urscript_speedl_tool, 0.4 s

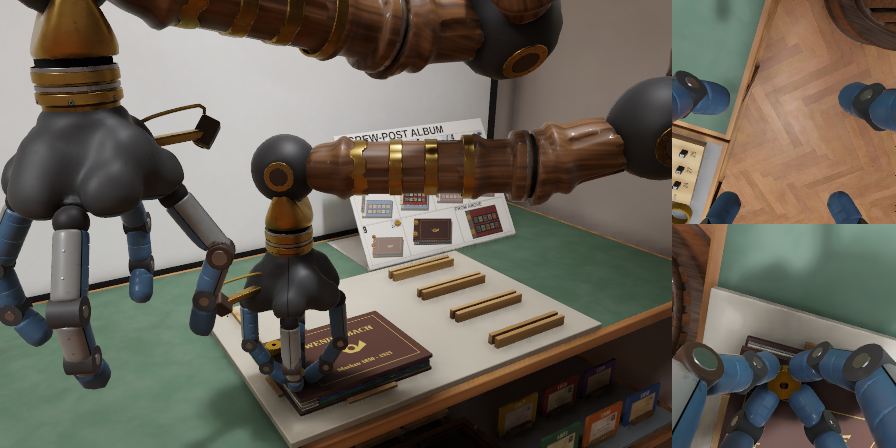R -62 449 663, 1 100 0, -1 0 100, 18, tips 0 -18 178, 18 0 177, 0 19 177, -19 0 177. L -187 237 426, 1 100 0, 100 -1 7, 114, tips 0 67 179, 66 0 179, 0 -66 179, -66 0 179. Base. Camera 506, -1 34 94, 100 2 0

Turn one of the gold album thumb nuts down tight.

speedl(in_tool([0.000, 0.001, 0.000, 0.01, 0.01, 1.90]), a=5) # right
rq_move(251) # right
set_thumb([0.000, -0.023, 0.014]) # right
set_index([0.035, 0.001, 0.022]) # right
set_middle([0.000, 0.029, 0.019]) # right
set_ring([-0.032, 0.001, 0.020]) # right
speedl(in_tool([0.000, 0.000, 0.000, 0.00, 0.00, 0.00]), a=5) # left
rq_move(106) # left
set_thumb([0.000, 0.000, 0.000]) # left
set_index([0.000, 0.000, 0.000]) # left
set_middle([0.000, 0.000, 0.000]) # left
set_ring([0.000, 0.000, 0.000]) # left
set_base([0.000, 0.000, 0.000])
